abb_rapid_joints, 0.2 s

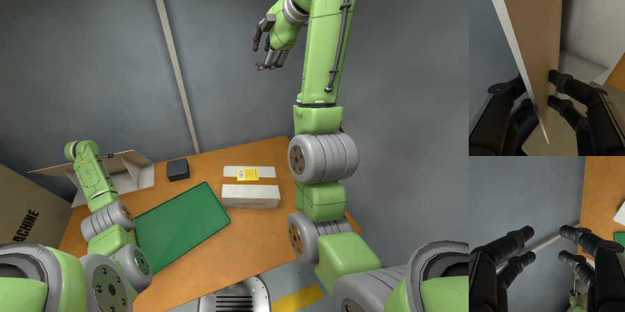R joints -7 50 80 26 66 -143 -125, 643 -84 673, 67 24 -70, -68 -17 -71, 30, tips 19 -23 147, 18 23 147, -18 23 147, -18 -23 147. L joints 40 25 39 42 5 -73 6, 595 698 236, 38 61 -69, -78 -19 -59, 0, tips 19 7 146, 18 -6 147, -18 -6 146, -18 7 146. Torso joints 753. Base. Head 0 48. Camera 114 2 818, 67 0 -74, 0 -100 0
T_ROB_R: MoveAbsJ [-7.4,50.4,79.6,25.8,65.9,-143.5,-124.9], vmax, fine, tool0;
T_ROB_R: g_MoveTo 29.9;
T_ROB_R: Set_thumb [18.6,-22.6,146.8];
T_ROB_R: Set_index [18.4,23.2,146.8];
T_ROB_R: Set_middle [-18.4,22.8,146.6];
T_ROB_R: Set_ring [-18.4,-23.4,146.7];
T_ROB_L: MoveAbsJ [39.6,24.7,38.7,42.4,5.0,-72.8,6.3], vmax, fine, tool0;
T_ROB_L: g_MoveTo 0.0;
T_ROB_L: Set_thumb [18.8,6.8,146.3];
T_ROB_L: Set_index [18.4,-6.1,146.6];
T_ROB_L: Set_middle [-18.4,-6.1,146.3];
T_ROB_L: Set_ring [-18.4,6.9,145.9];
Set_torso [752.8];
Set_base [0.0,0.0,0.0];
Set_head [-0.1,48.0];

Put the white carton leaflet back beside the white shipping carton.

T_ROB_R: MoveAbsJ [-7.3,50.3,79.6,25.9,66.0,-143.5,-124.9], vmax, fine, tool0;
T_ROB_R: Set_thumb [18.5,-22.5,146.9];
T_ROB_R: Set_index [18.4,23.4,146.8];
T_ROB_R: Set_middle [-18.4,22.9,146.6];
T_ROB_R: Set_ring [-18.4,-23.8,146.5];
T_ROB_L: MoveAbsJ [40.3,22.1,39.9,45.5,6.1,-69.1,3.2], vmax, fine, tool0;
T_ROB_L: Set_thumb [18.8,-10.9,137.3];
T_ROB_L: Set_index [18.4,19.9,131.4];
T_ROB_L: Set_middle [-18.4,18.8,131.4];
T_ROB_L: Set_ring [-18.4,-17.7,131.6];
Set_base [0.0,0.1,0.0];
